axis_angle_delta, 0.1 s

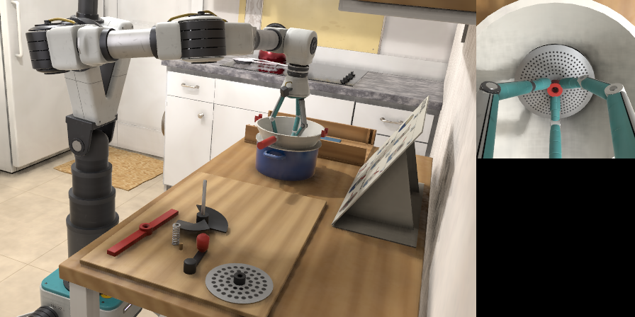R 569 166 87, -1 1 -100, -79 62 2, 15, tips 0 -14 199, 11 7 199, -14 7 199. Base. Camera 862 -1174 531, -29 89 -35, 94 34 8

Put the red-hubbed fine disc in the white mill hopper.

position: 0.0 0.0 -1.0; rotation: 0.70 -0.71 -0.03 0.1; gripper: 0.1; thumb: 0.0 1.4 -0.5; index: -1.9 -1.1 -0.9; middle: 2.1 -1.4 -0.9
